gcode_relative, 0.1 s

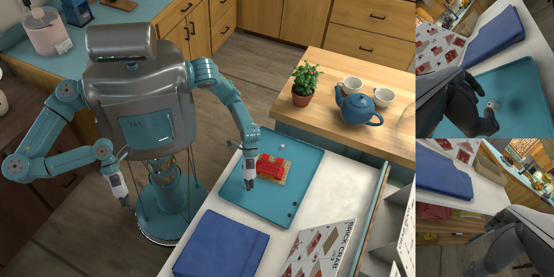R 352 -123 983, 0 0 -100, 99 16 0, 54, tips 15 0 124, 16 95 125, 6 43 74. L 310 357 852, 3 -1 -100, -99 16 -3, 16, tips 17 -25 107, 17 -68 108, 6 -43 75. Base. Camera 1050 115 2130, -62 8 -78, 19 98 -6

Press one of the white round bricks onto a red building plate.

T1 G91 G1 X0.0 Y0.0 Z0.0 A0.0 B0.0 C0.0 S55.0
T2 G91 G1 X0.1 Y0.2 Z-4.8 A0.0 B0.0 C0.0 S15.5
